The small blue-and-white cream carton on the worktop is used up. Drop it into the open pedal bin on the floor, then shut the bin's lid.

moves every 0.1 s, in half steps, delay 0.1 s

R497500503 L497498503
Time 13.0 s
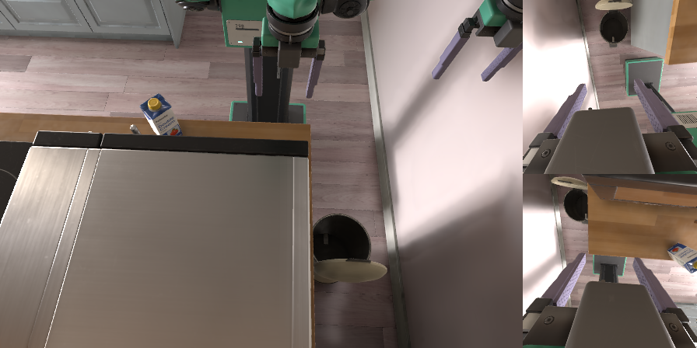C566 R511621345500600500400500504080e474596400 L593620354500600500400500504080e590589423

R484498504 L494498503497500503500
R465496507 L490500504494500508500
R438492511 L484502504489502517500e532522513
R414488515 L479502504484502524500e544532519
R397486517 L477502505481502527500e544534524
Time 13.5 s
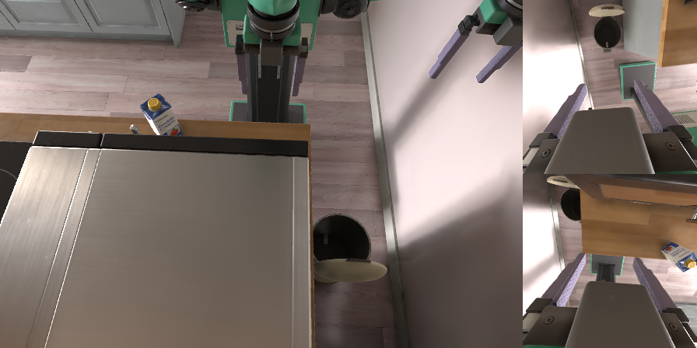C566 R499620346500600500400500504080e459591401 L591620354489599493401489506080e596593426

R391486517 L474500505481504530500
R387486516e415492525 L474500505480504531500
R384486516e422496526 L475502503478502532500
R387486516e428504526 L473502504478502532500
R388486517e436508526 L470500507480504531500
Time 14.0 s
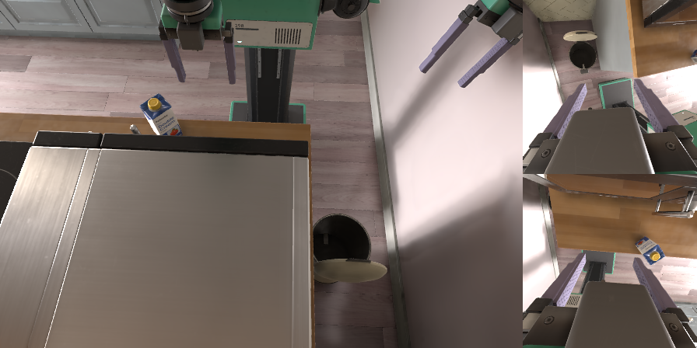C566 R473617350500600500400500504080e440589407 L585621355464590477407466512080e605601433

R385486517e450502532 L466500505480506531500
R384486516e466494539 L460500505480506531500
R394486514e478490538 L455500508480506528500
R409488513e488490531 L452502511481506524500
R416488512e497490525 L448502509483508520500
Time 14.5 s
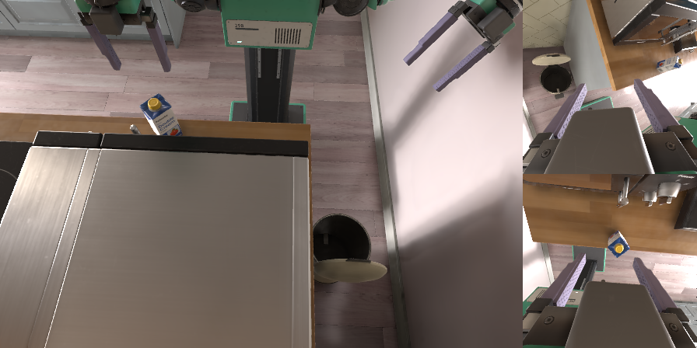C566 R444614354501600500400501504080e427589416 L575621356440572464420445524080e616622436

R415488510e501490521 L425504509483512517500e491618425
R412488510e505490517 L401506513481512515500
R424490511e508490511 L388504517484514507500
R443492511e510494504 L387504519487514498500
R469494508e508496500 L399506517492514491500e507458504
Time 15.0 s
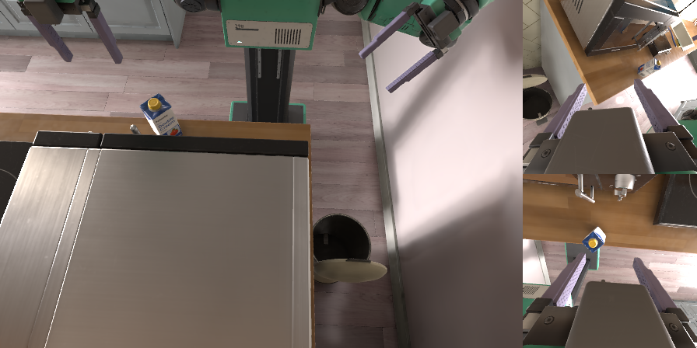C566 R422611356501600500400501504080e427586422 L549623359429559461430443542080e615646422

R490496504 L418508513494510489500e499464482
L428506509497508489500e484484446
L418506508499510484500e466498408
L401508510497512480500
L390508513496512479500
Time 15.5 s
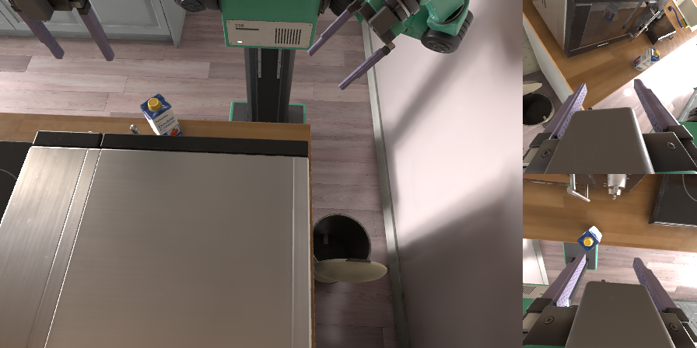C566 R421611356500600500400500504080e428586421 L526625362435568466427454551080e608641405

L388508517496512479500
L391508517496512479500
L392508516496512479500
L392508513496512479500
L394508512496512479500
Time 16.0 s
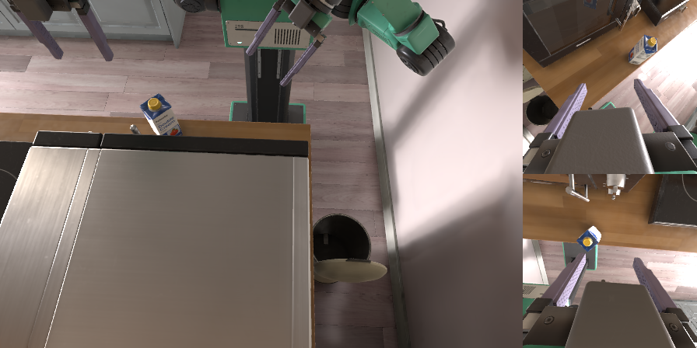C566 R421611357500600500400500504080e428586422 L497628366447579470425472560080e584630383

L392508513496512479500
L392508513497512480500
L392508513496512482500
L394508512496512482500
L395512510496512482500
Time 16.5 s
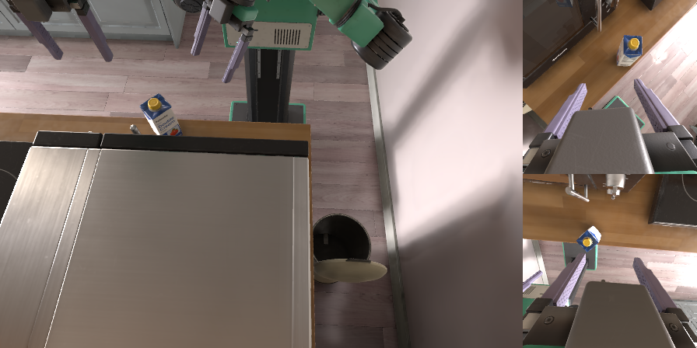C566 R421611357500600500400500504080e428586422 L468631369461588472428490568080e554617379

L398520507497512483500
L414536501497512489500
L435552494497512494500
L460552491497510500500
L482542490499506501500
